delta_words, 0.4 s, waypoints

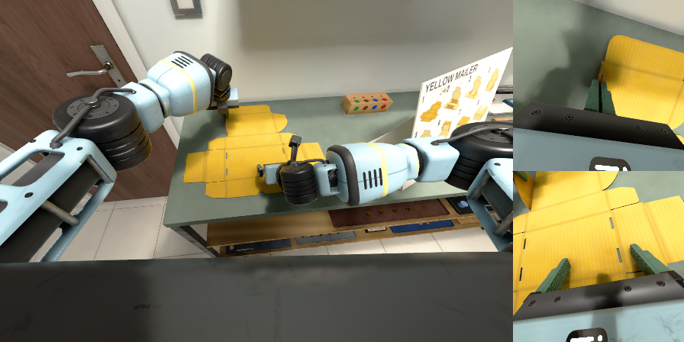R 69 451 331, -9 69 72, 99 0 12, 110. L -121 427 561, -4 94 35, 99 0 12, 2. Base. Head -1 55. Camera 469, 0 82 57, 100 0 0

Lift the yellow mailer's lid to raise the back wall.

R right 1 down 19 near 1 tipnear 2 tipleft 1 L right 1 up 24 near 12 tipaway 0 close 2 B500500500 E500500
